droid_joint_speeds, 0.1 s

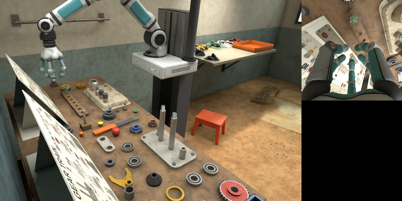R joints 10 35 87 5 59 -108, 646 -87 153, -1 8 -100, -9 99 8, 36, tips 0 -26 146, 25 -8 146, 16 20 147, -15 21 147, -24 -7 146. Torso joints 652. Base. Camera 867 1093 572, -52 -72 -45, -82 57 4

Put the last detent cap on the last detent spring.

[0.32, 0.37, -0.67, 0.04, 0.34, -0.34, 0.77, 0.000, 0.000, 0.000, 0.000, 0.000, 0.000, 0.000, 0.000, 0.000, 0.000, 0.000, 0.000, 0.000, 0.000, 0.000, 0.000, 0.000, 0.000, 0.00]
